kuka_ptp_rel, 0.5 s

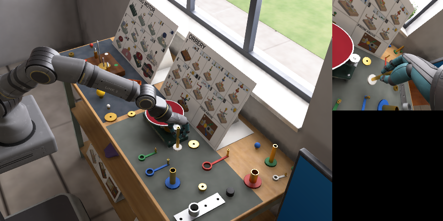R joints 52 43 21 79 -15 24 -3, 545 -328 123, 0 0 -100, 90 -44 0, 4, tips 13 30 105, 20 45 105, 5 47 106. Torso joints 526. Base. Camera 41 -1087 1043, 38 64 -66, 86 -52 0

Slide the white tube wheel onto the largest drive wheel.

PTP_REL {A1 3.64, A2 -16.44, A3 10.22, A4 17.75, A5 4.04, A6 -0.48, A7 -2.18}
GRIP(0.0)
SET_thumb({thumb_x 0.0, thumb_y 1.2, thumb_z -1.0})
SET_middle({middle_x -0.5, middle_y -1.1, middle_z 0.0})
